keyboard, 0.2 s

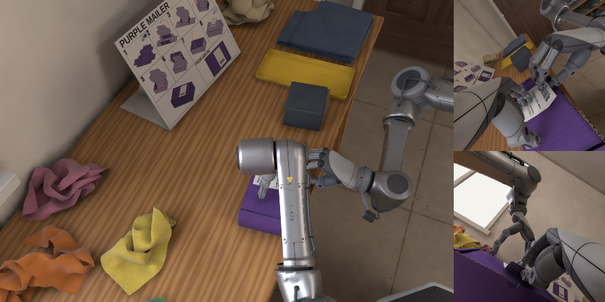R 167 956 718, -81 53 24, -48 -84 23, 11, tips 16 34 134, 25 61 135, 7 62 135, -11 62 131. L 94 968 700, -2 100 -7, -26 -7 -96, 64, tips 12 -10 134, 25 -90 136, 6 -91 135, -11 -92 132. Base. Camera 1832, -1 77 64, 100 1 0

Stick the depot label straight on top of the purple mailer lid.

R> d5 s2 z8 thumb -1 -2 0 index 0 1 -1 middle 0 1 0 ring 0 1 -1 L> z8 index 0 -2 0 middle 1 -1 0
